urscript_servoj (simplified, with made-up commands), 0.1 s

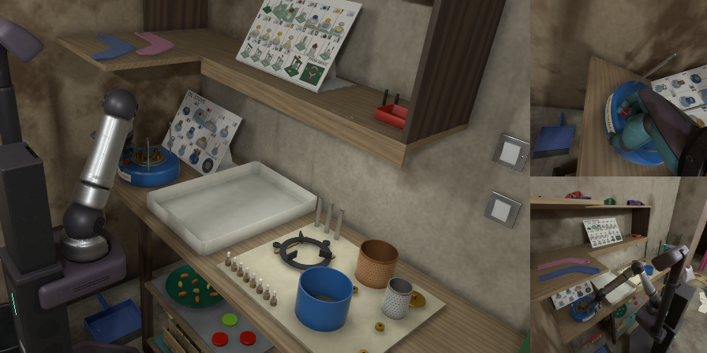R joints -27 33 31 96 -22 19 3, 395 457 94, 0 0 -100, 45 89 0, 25, tips 14 19 124, 16 75 125, 7 43 74, -10 40 66, -21 39 60. Torso joints 565. Base. Camera -363 -1188 1008, 61 64 -46, 75 -65 9
servoj([-0.4644, 0.5714, 0.5394, 1.6792, -0.3804, 0.3377, 0.0509])
rq_move(188)
set_thumb([0.014, 0.019, 0.124])
set_index([0.016, 0.075, 0.125])
set_middle([0.007, 0.043, 0.074])
set_ring([-0.010, 0.040, 0.066])
set_little([-0.021, 0.039, 0.060])
set_torso([0.565])
set_base([0.000, 0.000, 0.0000])

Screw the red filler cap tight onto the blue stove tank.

servoj([-0.4889, 0.5838, 0.5260, 1.6555, -0.3861, 0.3447, 0.0637])
rq_move(178)
set_index([0.015, 0.082, 0.125])
set_base([0.000, 0.000, -0.0002])
